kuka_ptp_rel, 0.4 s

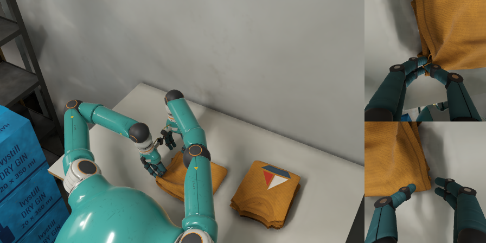R joints 131 -3 -77 27 99 -101 -32, 508 168 60, -13 -10 -99, 0 99 -11, 38, tips 0 -28 145, 12 27 146, -12 27 146. L joints 94 79 -52 144 -89 83 -1, 363 151 52, 12 -18 -98, 0 -98 18, 0, tips 0 7 145, 12 -4 146, -12 -5 146. Torso joints 353. Camera -362 -589 1327, 55 46 -70, 60 -80 -5

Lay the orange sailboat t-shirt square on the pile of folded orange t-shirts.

R: PTP_REL {A1 -0.69, A2 -3.06, A3 -0.47, A4 -4.96, A5 -0.97, A6 0.45, A7 -2.77}
L: PTP_REL {A1 1.15, A2 -0.25, A3 0.60, A4 -0.53, A5 1.92, A6 0.91, A7 0.05}
